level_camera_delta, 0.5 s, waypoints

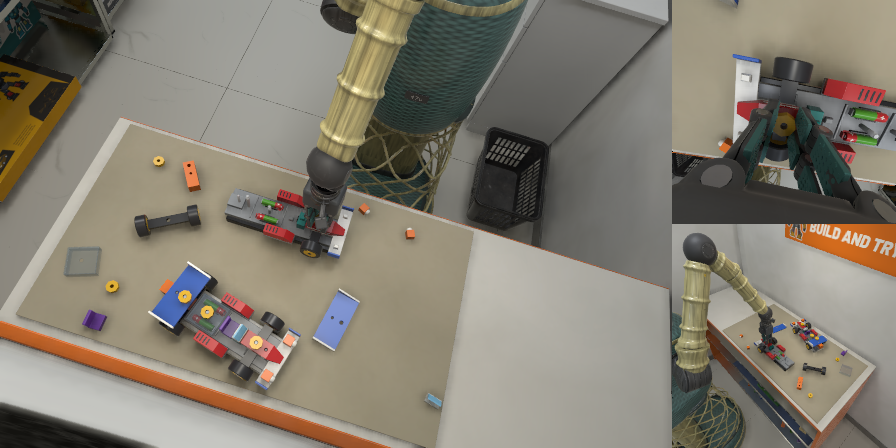R 69 981 452, 0 100 -1, -92 1 38, 23. Base. Camera 1083, 10 91 41, 99 -11 0

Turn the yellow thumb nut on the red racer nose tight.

R502499501501500499515 B500500500
